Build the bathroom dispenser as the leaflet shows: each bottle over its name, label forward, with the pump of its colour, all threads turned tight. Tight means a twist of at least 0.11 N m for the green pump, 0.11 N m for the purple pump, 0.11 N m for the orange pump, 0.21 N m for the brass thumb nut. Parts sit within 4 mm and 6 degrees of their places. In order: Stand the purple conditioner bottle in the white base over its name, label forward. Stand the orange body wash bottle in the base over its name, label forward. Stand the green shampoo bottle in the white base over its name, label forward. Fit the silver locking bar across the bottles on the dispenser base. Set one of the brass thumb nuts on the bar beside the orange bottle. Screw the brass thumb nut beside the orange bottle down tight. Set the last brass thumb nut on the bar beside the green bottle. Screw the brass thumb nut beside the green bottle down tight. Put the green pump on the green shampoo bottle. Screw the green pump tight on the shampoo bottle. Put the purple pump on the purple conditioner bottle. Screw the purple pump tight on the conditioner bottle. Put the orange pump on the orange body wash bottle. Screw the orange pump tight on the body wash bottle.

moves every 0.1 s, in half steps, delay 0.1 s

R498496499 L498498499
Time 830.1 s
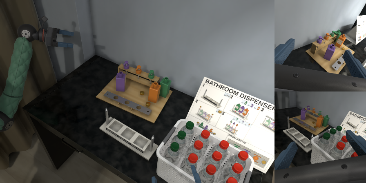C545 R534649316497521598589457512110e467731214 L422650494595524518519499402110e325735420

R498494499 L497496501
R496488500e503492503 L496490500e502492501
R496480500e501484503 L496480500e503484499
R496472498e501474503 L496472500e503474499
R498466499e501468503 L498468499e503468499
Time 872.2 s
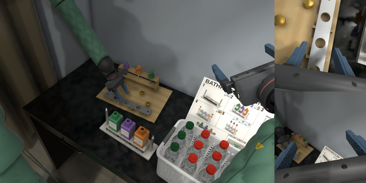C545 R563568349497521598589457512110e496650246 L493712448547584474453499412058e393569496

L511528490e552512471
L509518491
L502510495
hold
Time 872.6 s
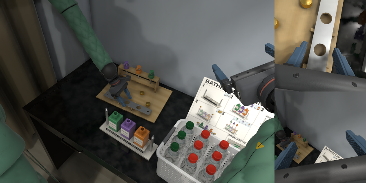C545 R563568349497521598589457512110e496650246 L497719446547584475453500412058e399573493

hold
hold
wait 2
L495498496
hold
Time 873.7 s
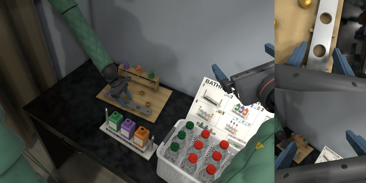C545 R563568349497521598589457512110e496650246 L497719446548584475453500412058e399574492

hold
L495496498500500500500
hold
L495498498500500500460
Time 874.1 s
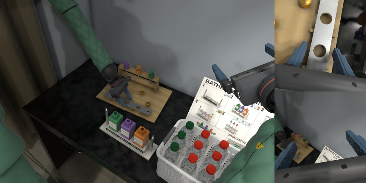C545 R563568349497521598589457512110e496650246 L497719446548584474453500412048e399574492

L497498497500500500490
L497490497500500500490
L497472497500500500490
L496446489
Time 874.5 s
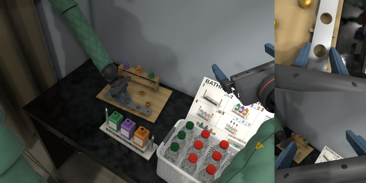C545 R563568349497521598589457512110e496650246 L497719446547584474453500412041e399573492

L497420477500502500500
L498406451500504500500e508444506
L500402421500506500500
L501410393498508499500
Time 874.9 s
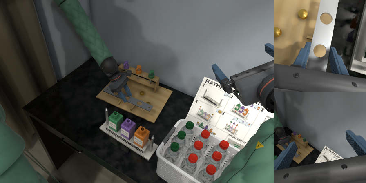C545 R563568349497521598589457512110e496650246 L498705441547584474452500412041e396564496

L504424382498508499500
L506440373500508500500
L504456368500508500500e544522474
L504472377500508500500e543534471
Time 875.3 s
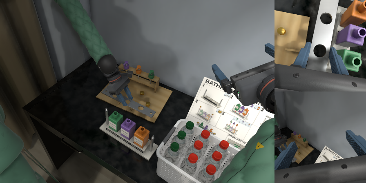C545 R563568349497521598589457512110e496650246 L499688417546584472448500415041e398562495

L503488394498506499500e545538467
L502500418e540536470
L499514447e528534475
L498514475e515524485
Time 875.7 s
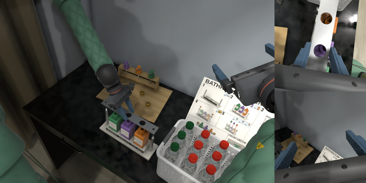C545 R563568349497521598589457512110e496650246 L500686395544584470444500417041e405570490

L497506492
hold
hold
hold
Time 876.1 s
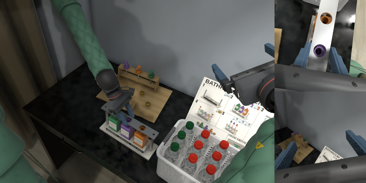C545 R563568349497521598589457512110e496650246 L500688392545584470444500417041e406574489

hold
hold
L497496501
hold
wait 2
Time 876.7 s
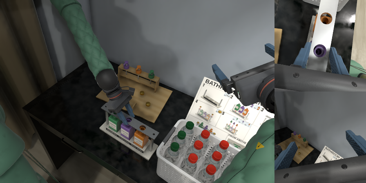C545 R563568349497521598589457512110e496650246 L500688392545584470444500417041e406574489

L496500500
L496502500
L496504500
L496506500
L496508498
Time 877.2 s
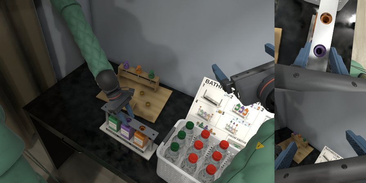C545 R563568349497521598589457512110e496650246 L500689392544584470444500417041e405574488

L498508499
L497508501
L497508501
L496510500
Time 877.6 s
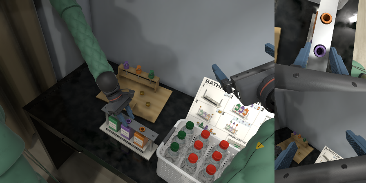C545 R563568349497521598589457512110e496650246 L500692392544584470444500417041e406576488

L496508498
L496508498
L496508498
L496504498
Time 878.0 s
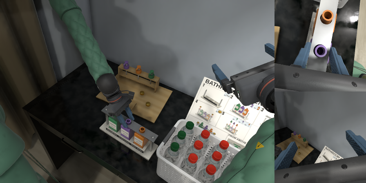C545 R563568349497521598589457512110e496650246 L500694392544584470444500417041e406578487

L498496499
hold
L498496499
hold
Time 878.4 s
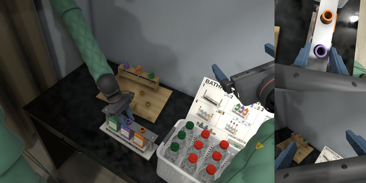C545 R563568349497521598589457512110e496650246 L500694392544584470444500417041e406578487

hold
hold
L496496498500500500518
hold
L496498498
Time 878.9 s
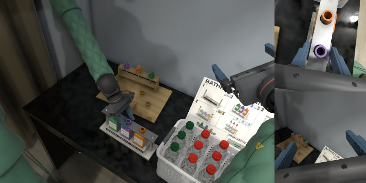C545 R563568349497521598589457512110e496650246 L500694392544584470444499417057e406578487

hold
L496496500
L491486505
L485474509
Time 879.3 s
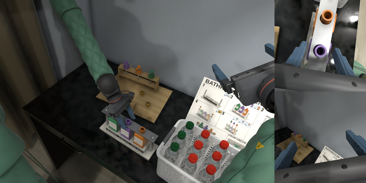C545 R563568349497521598589457512110e496650246 L500694392544584470444499417059e406578487

L478464514
L478460521500498500500
L487470538502490501500
L502486555503482503510
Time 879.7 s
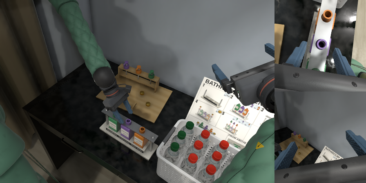C545 R563568349497521598589457512110e496650246 L497687396545584470445500416059e402572491

L518508578502464505500e472524509
L533524598502448505500e463556503
L543542611504436502500
L552546610505434498500
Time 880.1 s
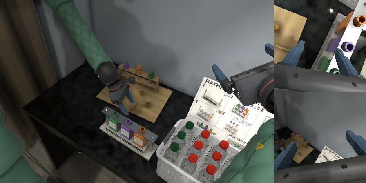C545 R563568349497521598589457512110e496650246 L502690413548586485472500404069e395577494

L553556607503432493500
L553556602502432490500
L545554586503444488500
L541546566503458488500
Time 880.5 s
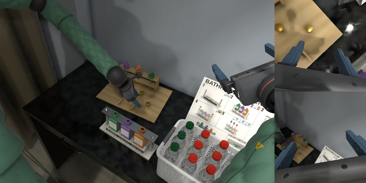C545 R563568349497521598589457512110e496650246 L513702435552585511519501402069e389595490

L531538544502474490500
L522528525501486494500
L510512511
hold
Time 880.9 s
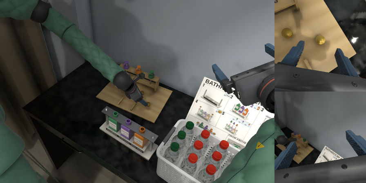C545 R563568349497521598589457512110e496650246 L520710444554582520535500406069e390606484

hold
L498498499
L500500500500500500473
L508510501
L515522505
